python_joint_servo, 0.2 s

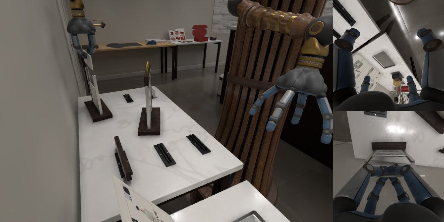R joints 82 85 -113 81 89 -66 -28, 560 -724 337, 0 0 -100, 89 46 0, 5, tips 0 -13 177, 11 -2 177, -2 12 177, -13 1 177. L joints -93 57 142 131 -17 -76 -75, 390 206 209, 25 -3 -97, -94 22 -25, 195, tips 0 110 179, 110 0 179, 0 -110 179, -110 0 179. Torso joints 666. Base. Camera 1022 234 519, -67 -58 -47, -65 76 0
right.servo_j([1.435, 1.485, -1.972, 1.407, 1.548, -1.159, -0.481])
right.gripper.move(0.005)
right.move_thumb(0.000, -0.013, 0.177)
right.move_index(0.011, -0.002, 0.177)
right.move_middle(-0.002, 0.012, 0.177)
right.move_ring(-0.013, 0.001, 0.177)
left.servo_j([-1.615, 0.995, 2.474, 2.290, -0.305, -1.335, -1.307])
left.gripper.move(0.195)
left.move_thumb(0.000, 0.110, 0.179)
left.move_index(0.110, 0.000, 0.179)
left.move_middle(0.000, -0.110, 0.179)
left.move_ring(-0.110, 0.000, 0.179)
torso.move(0.666)
base.move(0.000, 0.000, 0.000)

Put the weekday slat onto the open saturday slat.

right.servo_j([1.430, 1.471, -1.977, 1.393, 1.534, -1.150, -0.489])
right.gripper.move(0.000)
right.move_thumb(-0.001, 0.010, 0.160)
right.move_index(-0.022, 0.012, 0.151)
right.move_middle(0.007, -0.021, 0.151)
right.move_ring(0.020, -0.012, 0.150)
left.servo_j([-1.615, 0.996, 2.474, 2.291, -0.305, -1.336, -1.307])
